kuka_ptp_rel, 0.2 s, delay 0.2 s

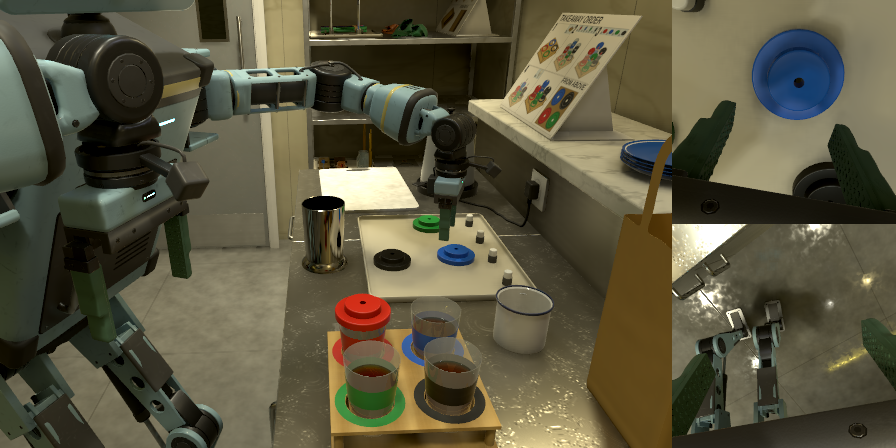R joints 138 61 -92 135 -69 95 -105, 339 -242 254, 0 0 -100, 0 -100 0, 110. L joints 115 56 -103 77 93 -76 18, 563 434 70, 1 0 -100, -4 -100 0, 70. Torso joints 421. Base. Camera 662 -598 517, -30 87 -40, 95 32 -1

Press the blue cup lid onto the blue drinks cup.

R: PTP_REL {A1 -0.02, A2 0.03, A3 -0.01, A4 -0.03, A5 -0.02, A6 0.00, A7 -0.06}
L: PTP_REL {A1 0.01, A2 -0.13, A3 0.02, A4 -0.14, A5 0.02, A6 -0.05, A7 -0.01}
